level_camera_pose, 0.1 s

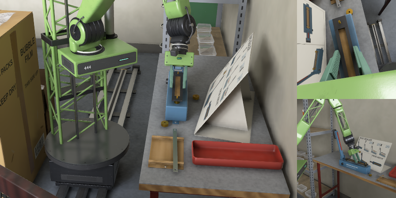R 129 675 1392, -4 87 -50, -100 0 9, 39. Base. Camera 757, 1 46 89, 100 -2 0
R532669598496587450400500509039 B500500500

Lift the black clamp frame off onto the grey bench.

R532668598496587450400500509030
